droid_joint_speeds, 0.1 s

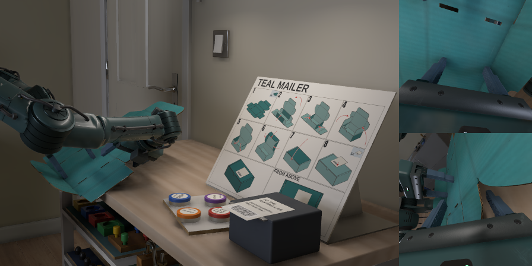R joints 51 27 -48 55 110 -86 -64, 524 -111 900, -21 84 -50, 91 -2 -41, 85. L joints 61 15 -90 105 31 -90 -1, 439 -11 869, 50 0 -87, -87 0 -50, 80. Torso joints 432. Base. Camera 43 -1301 1204, 51 84 -18, 86 -52 1

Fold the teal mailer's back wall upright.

[0.00, -0.01, 0.00, -0.02, 0.00, -0.01, -0.01, 0.22, 0.04, -0.08, 0.27, -0.39, 0.72, 0.01, -0.42, 0.27, 0.000, 0.000, 0.000, 0.00]
